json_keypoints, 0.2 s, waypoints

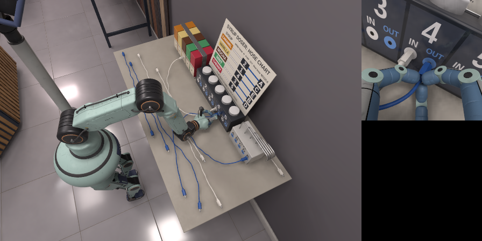R 669 -71 50, 91 24 -33, 20 -96 -18, 8, tips 0 -12 133, 8 5 131, -13 7 132. Base. Camera 246 -564 1086, 20 45 -87, 91 -40 -1
{"arm": {"points": [559.5, -100.8, 89.1, 666.3, -58.1, 52.4, 671.8, -84.9, 47.5], "thumb": [0.0, -12.1, 132.6], "index": [7.8, 4.5, 131.1], "middle": [-12.8, 7.1, 132.5]}, "base": [0.0, 0.0, 0.000]}

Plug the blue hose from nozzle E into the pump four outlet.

{"arm": {"points": [563.6, -101.6, 90.2, 670.9, -61.2, 52.9, 675.4, -83.1, 48.9], "thumb": [0.0, -8.1, 130.6], "index": [3.8, 2.5, 129.1], "middle": [-7.8, 5.0, 129.5]}, "base": [0.2, 0.0, 0.000]}
